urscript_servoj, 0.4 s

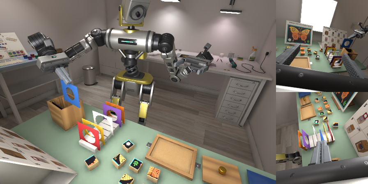R joints 50 39 -28 101 -92 84 -30, 498 -129 254, 23 72 -66, 95 -30 0, 1. L joints -31 16 75 139 -61 74 -41, 261 350 300, 86 -51 -7, -51 -86 3, 110. Torso joints 397. Base. Camera 943 281 501, -86 -21 -47, -26 97 5
servoj([0.8810, 0.6819, -0.4846, 1.7560, -1.6019, 1.4621, -0.5177]) # right
rq_move(252) # right
servoj([-0.5443, 0.2771, 1.3137, 2.4258, -1.0643, 1.2987, -0.7235]) # left
rq_move(0) # left
set_torso([0.397])
set_base([0.000, 0.000, 0.0000])

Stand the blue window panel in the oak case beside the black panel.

servoj([0.7650, 0.8409, -0.3546, 1.7652, -1.5142, 1.4909, -0.6107]) # right
rq_move(255) # right
servoj([-0.5443, 0.2746, 1.3107, 2.4248, -1.0667, 1.2991, -0.7269]) # left
set_torso([0.398])
set_base([0.000, 0.000, -0.0001])
